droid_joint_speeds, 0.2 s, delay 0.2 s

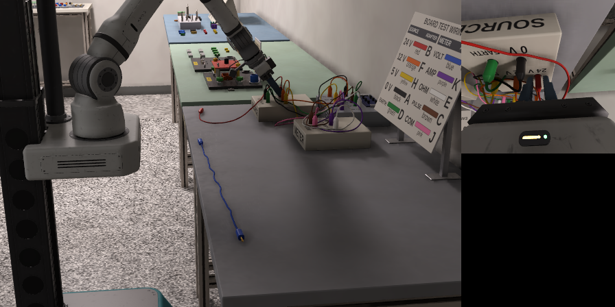R joints -38 39 98 -60 24 89, 634 347 72, 59 1 -81, -2 100 0, 20. Torso joints 462. Base. Camera 218 -1826 590, 11 94 -32, 99 -12 -1

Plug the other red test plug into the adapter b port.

[0.07, -0.22, -0.13, 1.24, 0.16, -0.69, 0.82, 0.000, 0.000, 0.000, 0.00]
